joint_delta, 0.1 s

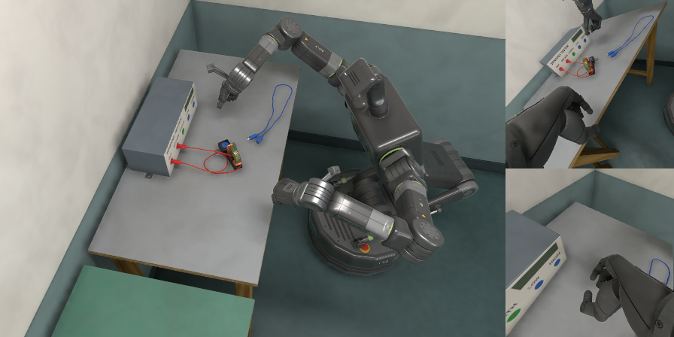R joints 148 31 -112 83 -88 105 -19, 642 -248 913, 45 10 -89, -30 -92 -25, 12, tips 17 28 106, 17 66 108, 6 43 74, -10 40 66, -21 39 59. L joints 156 60 -110 96 -48 74 160, 519 235 942, -9 -6 -99, -54 84 0, 12, tips 15 -28 124, 15 -66 126, 6 -44 74, -10 -40 66, -21 -39 60. Torso joints 71. Base. Camera 803 847 2056, -15 -56 -82, -97 25 1

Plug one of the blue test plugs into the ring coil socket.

R499497500497500500499500t500500500i500501500m500500500r500500499l500500500 L498499500497501501498499t500500500i500500500m500500500r500500500l500499499 B489484508
